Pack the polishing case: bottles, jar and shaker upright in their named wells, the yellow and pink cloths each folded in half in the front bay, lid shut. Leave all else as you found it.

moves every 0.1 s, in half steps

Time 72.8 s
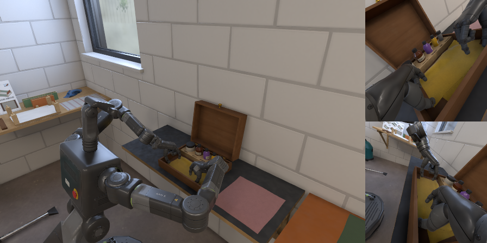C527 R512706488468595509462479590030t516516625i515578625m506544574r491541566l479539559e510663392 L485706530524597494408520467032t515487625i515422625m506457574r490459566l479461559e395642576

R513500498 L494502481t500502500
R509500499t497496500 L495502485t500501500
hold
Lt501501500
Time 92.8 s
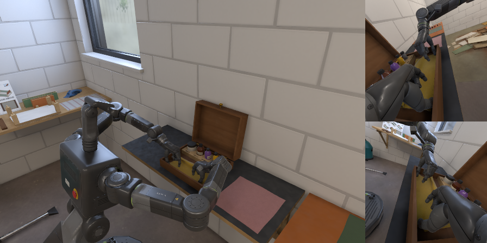C527 R516706488469595509462479590031t514515624i515578625m506544574r491541566l479539559e511663393 L486706517510595469409521535032t514486624i515422625m506457574r490459566l479461559e393648578

hold
Rt499496500
Rt499496500
hold
hold
Rt500496500 Lt500503500
Lt500503501
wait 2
Rt500497500 Lt500503500
Rt500497501
hold
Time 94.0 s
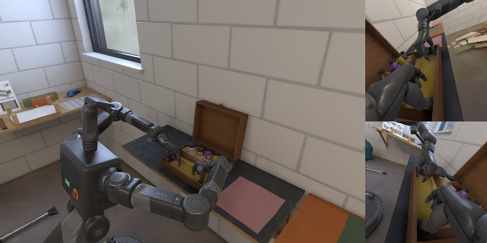C527 R516706488469595509462479590031t514515624i515578625m506544574r491541566l479539559e511663393 L486706517510595469409520535030t515485625i515422625m506457574r490459566l479461559e393648578

R496494499t500498501 L496496499
R498486499 L496486499
R501464503t501498500 L501464504t501509499i500494500
R509438510t501501499e506478513 L509438512t501509499i500491500e497484497
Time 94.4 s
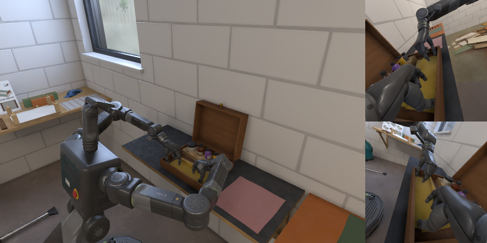C527 R517702488468594509462479590033t515513625i515578625m506544574r491541566l479539559e511663393 L486702517510595469409521535038t515491624i515418625m506457574r490459566l479461559e392647579

R512436513498508499500t500496499i500507500 L513436517502494501500t500506500e498468493
R512452513495520496500t500493500i500509500 L511452517504480506500t500502500e505440481
R512472509492532493500 L510472519507468509500t500499500e507418470
R512478509493536491500 L512476519510464508500t500499500
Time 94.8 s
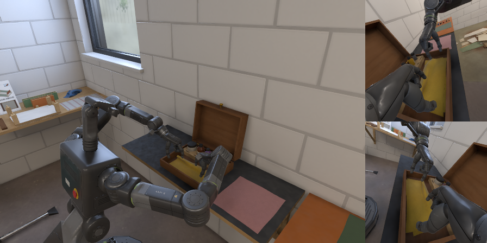C527 R519694490472595509473483595043t515507625i515586625m506544574r491541566l479539559e511659393 L488694521509596473404516524044t515494624i515413625m506457574r490459566l479461559e392636575

R514480509493536491500 L513478524512464509500
R513486511493536491500 L511484523511464510500
R517484513491536490500 L514482526509464510500
R515482512491536490500 L514480526510464508500
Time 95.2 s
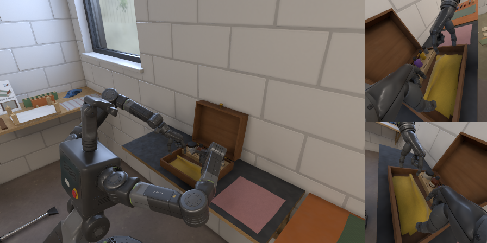C527 R524691492481598510500490600044t515506625i515587625m506544574r491541566l479539559e510656391 L492690526509598483400508498044t515494624i515413625m506457574r490459566l479461559e395622567

R515482512491536490500 L512480526510464508500e517462459
R513482511491536490500 L511480523512464509500e521478467
R515484512490536492500 L513480524511464510500e523494477
R515480512493536491500 L514478524512464509500e527492474
